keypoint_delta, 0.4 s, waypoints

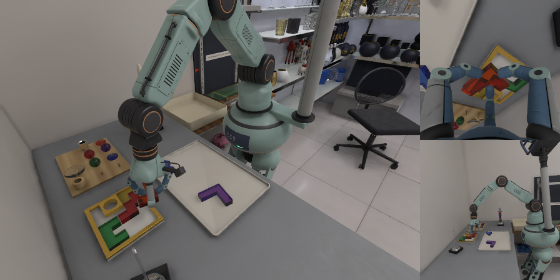R -176 465 385, -7 100 -7, -68 -10 -72, 31, tips 0 -23 132, 20 11 132, -21 12 133. Base. Camera 542, -1 57 82, 100 2 0

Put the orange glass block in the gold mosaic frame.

R482528464495497515529507525t500515490i479490485m522488483 B500500500
